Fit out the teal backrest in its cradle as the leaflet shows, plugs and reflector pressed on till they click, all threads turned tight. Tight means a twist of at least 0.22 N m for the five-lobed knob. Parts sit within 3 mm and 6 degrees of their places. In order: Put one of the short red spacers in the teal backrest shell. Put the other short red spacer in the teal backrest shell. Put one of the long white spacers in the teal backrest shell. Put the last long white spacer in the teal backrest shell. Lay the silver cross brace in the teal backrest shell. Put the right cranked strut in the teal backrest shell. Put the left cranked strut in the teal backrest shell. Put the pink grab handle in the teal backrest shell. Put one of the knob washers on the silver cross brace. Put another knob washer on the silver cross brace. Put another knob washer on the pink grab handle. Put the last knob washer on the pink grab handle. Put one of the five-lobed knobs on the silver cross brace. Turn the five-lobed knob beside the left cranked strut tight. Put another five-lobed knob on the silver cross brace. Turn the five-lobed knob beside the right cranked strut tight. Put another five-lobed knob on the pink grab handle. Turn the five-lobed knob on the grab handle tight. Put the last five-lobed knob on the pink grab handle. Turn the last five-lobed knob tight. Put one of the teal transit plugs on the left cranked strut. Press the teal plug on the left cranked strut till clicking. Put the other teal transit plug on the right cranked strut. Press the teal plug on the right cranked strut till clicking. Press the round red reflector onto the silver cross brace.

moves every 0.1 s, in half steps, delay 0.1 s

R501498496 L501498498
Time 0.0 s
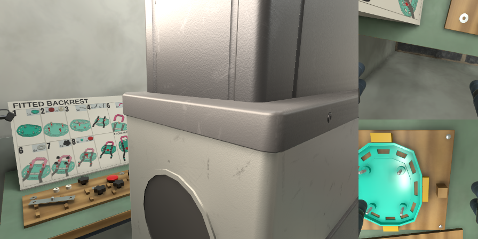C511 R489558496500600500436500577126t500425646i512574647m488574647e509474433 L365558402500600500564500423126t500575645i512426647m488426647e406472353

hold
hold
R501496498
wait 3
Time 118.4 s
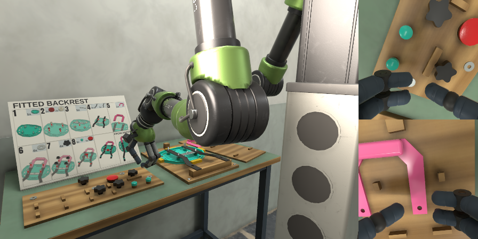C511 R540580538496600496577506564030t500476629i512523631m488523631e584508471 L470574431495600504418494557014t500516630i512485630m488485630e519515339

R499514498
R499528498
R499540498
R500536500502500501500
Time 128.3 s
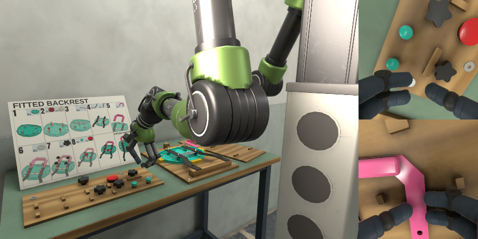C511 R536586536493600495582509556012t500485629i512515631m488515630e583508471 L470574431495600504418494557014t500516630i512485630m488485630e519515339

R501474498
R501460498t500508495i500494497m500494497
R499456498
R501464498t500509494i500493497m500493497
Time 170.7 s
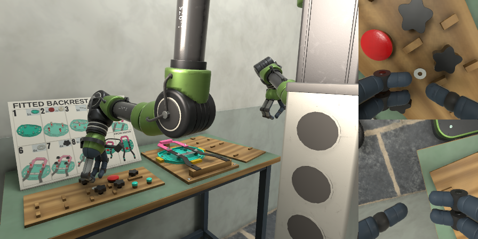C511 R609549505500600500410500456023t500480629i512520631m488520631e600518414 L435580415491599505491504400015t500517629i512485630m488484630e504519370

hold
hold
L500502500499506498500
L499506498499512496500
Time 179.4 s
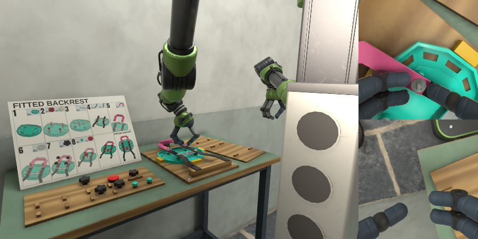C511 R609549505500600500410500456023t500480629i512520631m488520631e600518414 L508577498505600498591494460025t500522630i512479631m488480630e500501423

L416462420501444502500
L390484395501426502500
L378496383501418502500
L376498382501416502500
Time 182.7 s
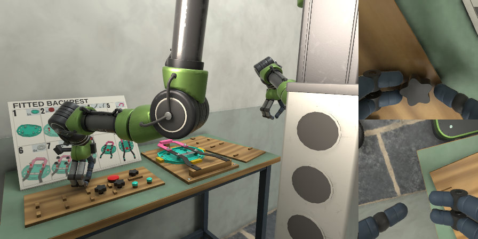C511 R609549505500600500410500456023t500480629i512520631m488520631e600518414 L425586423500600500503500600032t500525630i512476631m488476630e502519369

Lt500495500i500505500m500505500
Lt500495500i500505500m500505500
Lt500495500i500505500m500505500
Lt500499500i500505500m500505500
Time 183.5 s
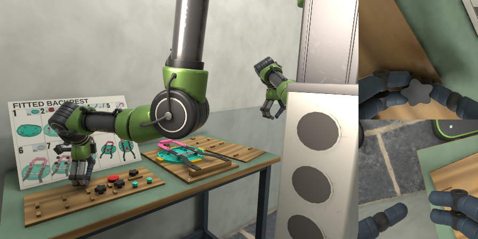C511 R609549505500600500410500456023t500480629i512520631m488520631e600518414 L425586423500600500503500600019t500519629i512483631m488483630e502519369

Lt500492496m500505498
L502496499t500494497
L502494499
hold
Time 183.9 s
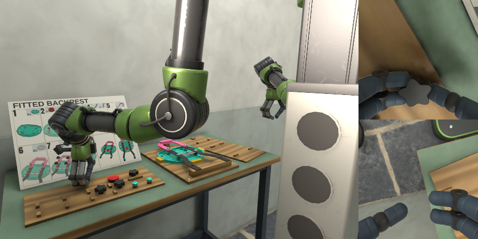C511 R609549505500600500410500456023t500480629i512520631m488520631e600518414 L425586423500600500503500600017t500517629i512483631m488483630e502519369

hold
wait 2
R501494498 L499492498
R501480498e500482500 L501480498e502482499
R502462499e500464500 L501462498e502464499
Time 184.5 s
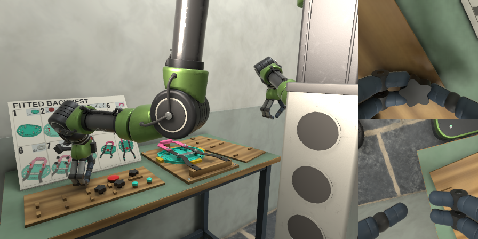C511 R609548504500600500410500456023t500480629i512520631m488520631e600518414 L425585423500600500503500600017t500517629i512483631m488483630e502519369

R502444499e501448502 L501444498e502448499
R502436499e499446504 L500434500e502444499
R501436498e499446504 L500436500e500446500
R501440498e501448502 L500440500e500446500
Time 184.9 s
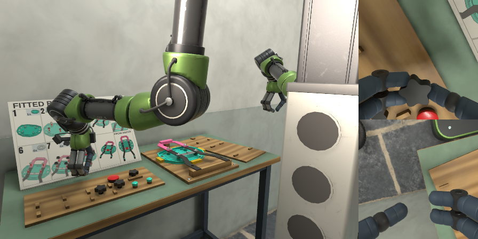C511 R609537505500600500410500456023t500480629i512520631m488520631e600509415 L425573423500600500503500600017t500517629i512483631m488483630e502510369

R501446498e500448500 L501446498e500448500
R502450499e500448500 L501448498e502448499
R502452499e500448500 L501450498t500495498i500506497m500506497e502448499
R501458498e501446498 L502458499e500448500
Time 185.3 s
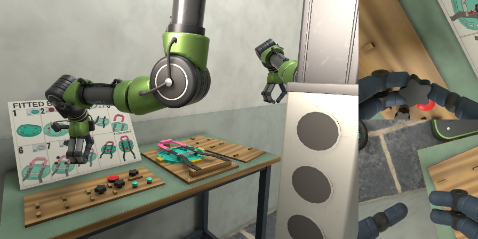C511 R609530505500600500410500456023t500480629i512520631m488520631e600501415 L425566423500600500503500600017t500517629i512483631m488483630e502501369

R501472498e501458496 L502472499e498460501
hold
hold
hold
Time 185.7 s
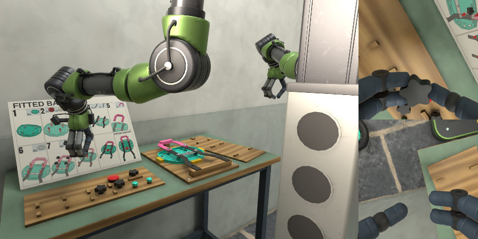C511 R609526505500600500410500456023t500480629i512520631m488520631e600495414 L425563423500600500503500600017t500518629i512483630m488483630e502496369

hold
L532498516
L565498537501502502500
L603500562
L624498576501504502500
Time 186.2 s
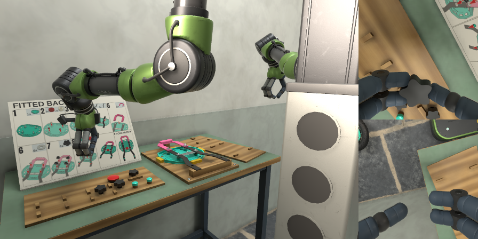C511 R609526504500600500410501456023t500480629i512520631m488520631e600495414 L433563428500600500503500600017t500518629i512483630m488483630e507497367

R502500499 L639498584502504499500
L644500585502504499500
L644500587502504499500
L644502587502504499500
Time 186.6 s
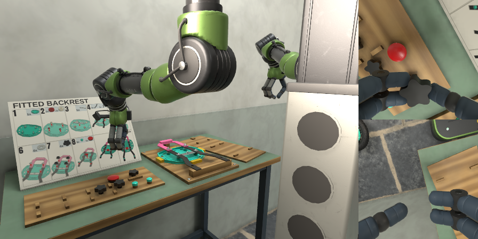C511 R609526505500600500410500456023t500480629i512520631m488520631e600495414 L457563443499600499506501600017t500518629i512483630m488483630e512496361

L644500587502504499500
L646500587501504498500
L644500587501504498500
L642504586
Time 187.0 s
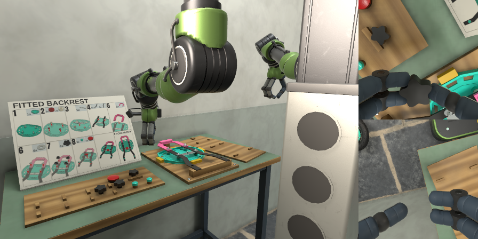C511 R609526505500600500410501456023t500480629i512520631m488520631e600495414 L480563458499600499508501600017t500518629i512483630m488483630e510496361

L629522579502504499500
L608544564
L571558544
L538560522
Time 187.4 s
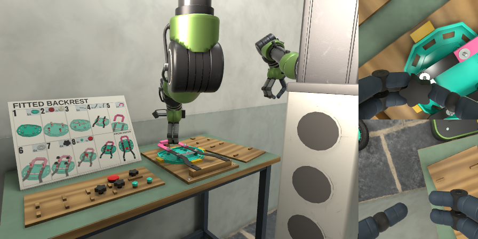C511 R609526505500600500410500456023t500480629i512520631m488520631e600495414 L500569470499600500510501600017t500518629i512483630m488483630e508497368

L514542506
hold
hold
L499500498
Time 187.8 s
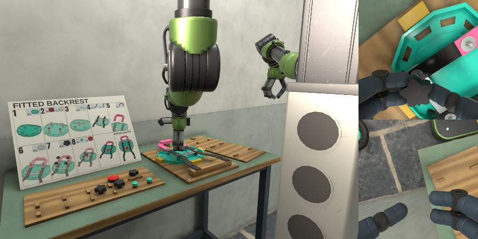C511 R609526505500600500410500456023t500480629i512520631m488520631e600495414 L501574471500600500510500600017t500518629i512483630m488483630e507497370

hold
hold
L498500499
L497502497
L497504497
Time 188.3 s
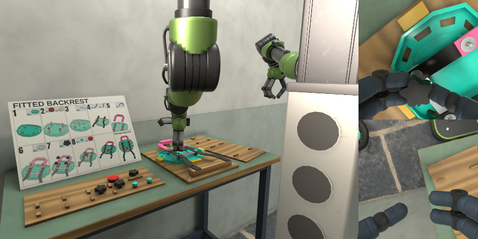C511 R609526505500600500410500456023t500480629i512520631m488520631e600495414 L501575471500600500510500600017t500518629i512483630m488483630e507497370

L498506499
L499510498
L499510498
L501510498
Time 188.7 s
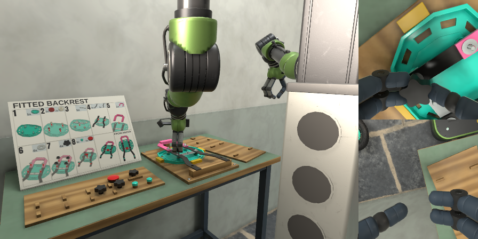C511 R609526505500600500410500456023t500480629i512520631m488520631e600495414 L501576471500600500510500600017t500518629i512483630m488483630e507497371

L499510498
L501508498
hold
hold
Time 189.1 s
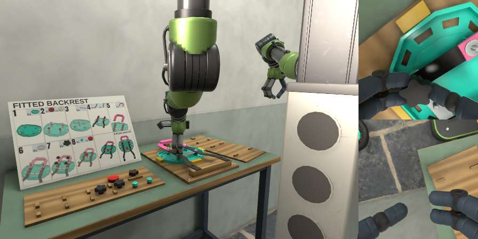C511 R609526505500600500410500456023t500480629i512520631m488520631e600495414 L501578471500600500510500600017t500518629i512483630m488483630e507496371

hold
L501502498500534500500t500493497i500506497
L501504498500566500500t500491496i500508496m500507497
L501504498500596500500
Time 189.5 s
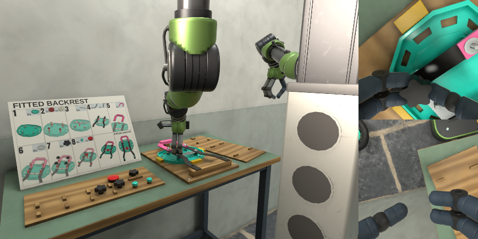C511 R609526505500600500410500456023t500480629i512520631m488520631e600495414 L501578471499600500530500595017t500517629i512484629m488484629e507496372

L501502498499616498500
L501502496499634498500
L501502496499646498500
L501502496501650498500
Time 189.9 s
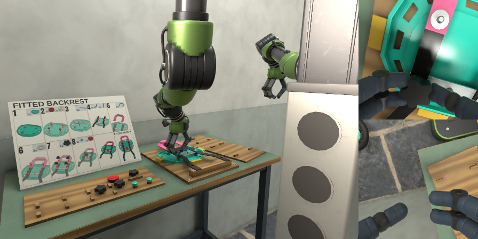C511 R609526505500600500410500456023t500480629i512520631m488520631e600495414 L501578471499600500582501558016t500517629i512484629m488484629e505496380

L501502498499650498500
L499502498499650498500
L499502498498650499500
L499502496498650499500
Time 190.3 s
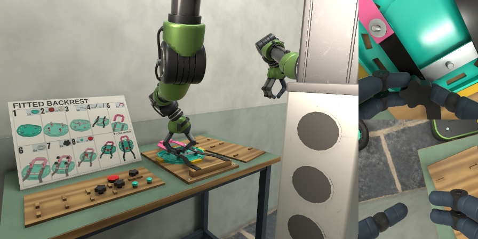C511 R609526505500600500410500456023t500480629i512520631m488520631e600495414 L501578470499600501597501476016t500517629i512484629m488484629e502492395

L499502498498650499500
L498502499498650499500
L498502499498650501500
L498502499498650501500
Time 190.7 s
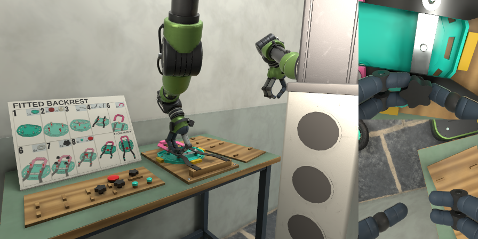C511 R609526505500600500410500456023t500480629i512520631m488520631e600495414 L501578470500600501545501411016t500518629i512484629m488484629e503487407

L498502499498650501500
L498502501498650501500
L498502501499650502500
L498502501499650502500
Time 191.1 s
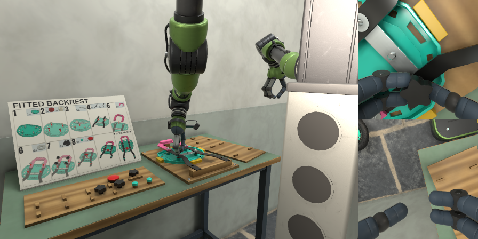C511 R609526505500600500410500456023t500480629i512520631m488520631e600495414 L501578470501600501462501408016t500518629i512484629m488484629e507488407

L500502500501650502500
L501502502501650502500
L501502502501650502500
L500502500501650502500
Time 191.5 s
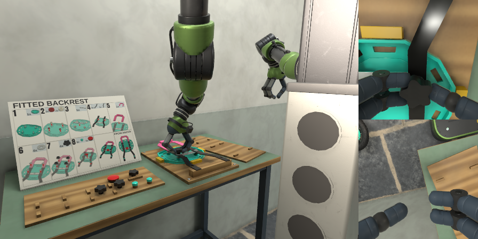C511 R609526505500600500410500456023t500480629i512520631m488520631e600495415 L500578470501600500405501469016t500518629i512484629m488484629e510492395

L500502500501650502500
L500502500501650502500
L502502499501648502500
L502502499502642501500
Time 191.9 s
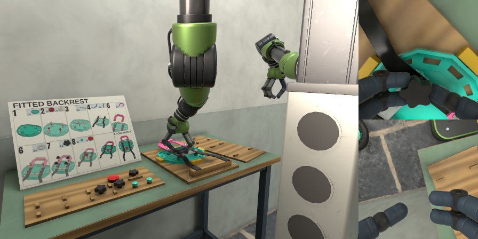C511 R609526505500600500410500456023t500480629i512520631m488520631e600495415 L500578471501600499414501551016t500518629i512484629m488484629e509496380

L502502499502630501500
L501502498502616499500
L501502498502600499500t500493497i500505498m500505499
L501502498502566499500t500498499i500502499m500502499
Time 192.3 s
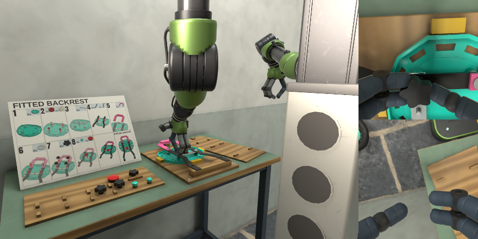C511 R609526505500600500410500456023t500480629i512520631m488520631e600495415 L501578471500600499473501596017t500518629i512484629m488484629e508496372

Lt500501500i500499500m500499500
L499502498502506499500t500502500i500498500m500498500
L499502498502490499500t500503500i500497500m500497500
L501502496500460500500t500504500i500496500m500496500
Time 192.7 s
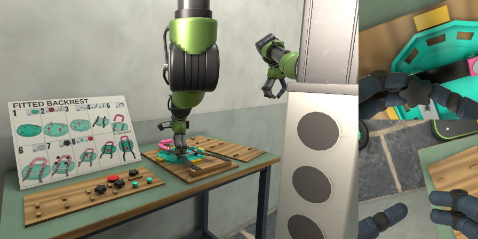C511 R609526505500600500410500456023t500480629i512520631m488520631e600495414 L501578471500600500479500598021t500520629i512482629m488482629e508497371

L501502496500432500500t500508501i500491501m500491501
L499500498500406500500t500507500i500491501
L500498500501384502500t500506500m500495501
L498498501501366502500t500502500i500498500
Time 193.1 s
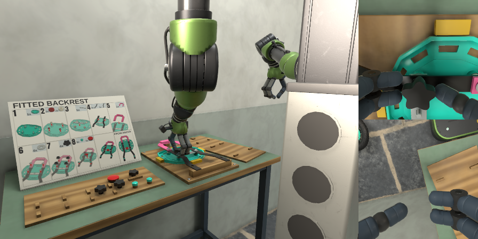C511 R609526505500600500410500456023t500480629i512520631m488520631e600495414 L501579470501600499438501578037t500528629i512473630m488474630e508496375

L498496501501356502500
L498496501501352502500t500499500i500501500
L500496500501352502500
L501498498501352502500
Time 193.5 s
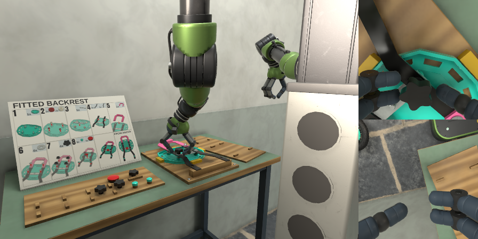C511 R609526505500600500410500456023t500480629i512520631m488520631e600495414 L500579471501600500400501505037t500528629i512473630m488474630e510494388

L501498496498352501500
L501498496498350501500
L501498496498350499500
L499498496499352498500
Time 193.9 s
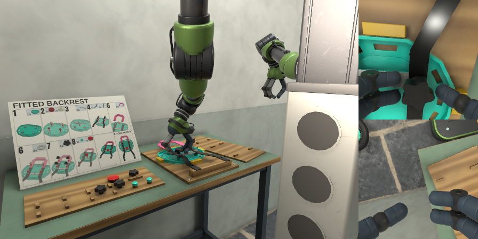C511 R609526505500600500410500456023t500480629i512520631m488520631e600495414 L501579470500600501431501427037t500528629i512473630m488474630e509489403

L499498496499352498500
L499498496499352498500
L501498498498352499500
L501498496498352499500
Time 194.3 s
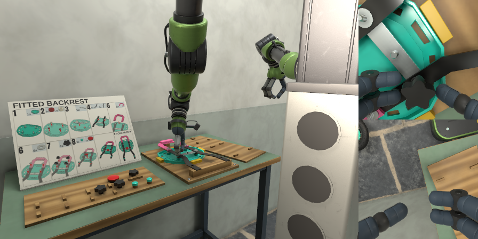C511 R609526505500600500410500456023t500480629i512520631m488520631e600495414 L501579470500600501510501401037t500528629i512473630m488474630e505487409

L499498498500352500500
L499498496500352500500
L501498496499352498500
L501498498501352498500
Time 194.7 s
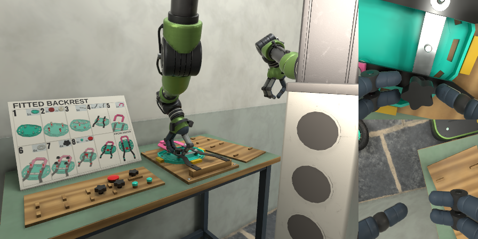C511 R609526505500600500410500456023t500480629i512520631m488520631e600495414 L501579470499600500582501443037t500528629i512473630m488474630e501490402

L501498498501352498500
L501500498502352499500
L501500498500352500500
L501500498502354499500
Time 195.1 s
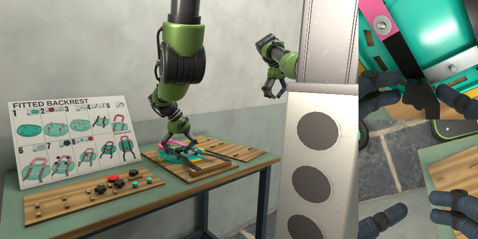C511 R609526505500600500410500456023t500480629i512520631m488520631e600495414 L501579470499600499597501525037t500528629i512473630m488474630e503494387

L501498498502356499500
L501498498502360501500t500496500i500504500m500504500
L500498500502372501500t500495500m500505500
L501498502502386501500i500505500
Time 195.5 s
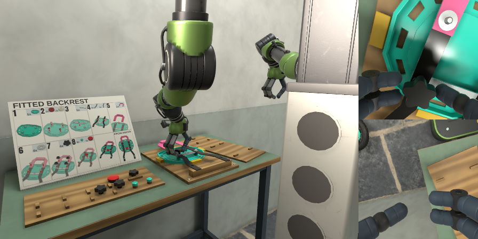C511 R609526505500600500410500456023t500480629i512520631m488520631e600495414 L501578470500600499548501588032t500525629i512476630m488476630e506496374

L501500502502402501500t500501500i500505500m500505500
L501500502502432501500t500499500i500499500m500500501
L502498501t500496498i500501499m500502499
L502498499502488499500t500491496i500504498m500505497
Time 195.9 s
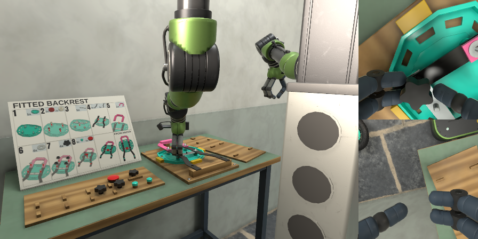C511 R609526505500600500410500456023t500480629i512520631m488520631e600495415 L501579471500600500505500600028t500523629i512478630m488478631e507496371

Lt500490495i500507497m500508496
Lt500495498i500504499m500505498
Lt500495498i500504499m500505499
L501496496500518500500t500494498i500505499
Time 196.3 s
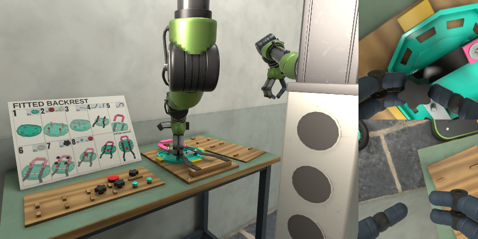C511 R609526505500600500410500456023t500480629i512520631m488520631e600495414 L501579471500600500504500600022t500520628i512480630m488482629e507496371

L501498496500548500500t500495498m500502500
L501496496500576500500t500494497i500506498m500502499
L501498496500600500500t500492497m500503499
L499498496500620500500t500491496i500507497m500504499
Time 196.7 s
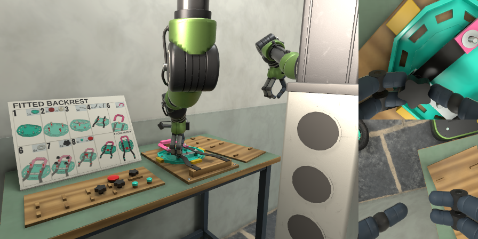C511 R609526505500600500410500456023t500480629i512520631m488520631e600495414 L501579471499600499538501593021t500520628i512481630m488483629e507496373

L501498498501636498500
L499496498501646498500t500490496i500508497m500504499
L499496498501650496500
L499496498501650498500m500505499
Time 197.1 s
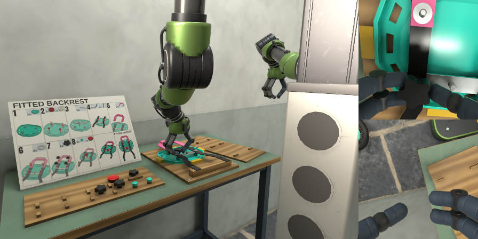C511 R609526505500600500410500456023t500480629i512520631m488520631e600495414 L501579470499600500593501537020t500519628i512481630m488483630e504495384

L499496498499650498500i500509496m500505498
L501498496498650499500t500493497i500507497m500506498
L501496496498650499500t500492497i500508497
L501496498498650499500t500492496m500507498
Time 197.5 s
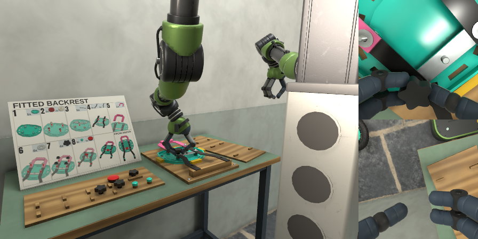C511 R609526505500600500410500456023t500480629i512520631m488520631e600495414 L501579470499600501589502453017t500517628i512483630m488483630e501491399

L501496498498652499500
L499498498498652501500i500508496
L499498498496652501500
L499496498498650501500
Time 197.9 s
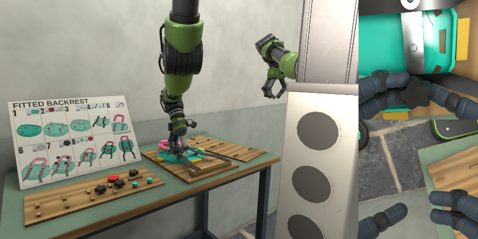C511 R609526505500600500410500456023t500480629i512520631m488520631e600495414 L501579470500600502521502402017t500517628i512483630m488484630e504487408

L499496498498650501500
L500498500499650502500
L500498500499652502500
L500498500499652502500
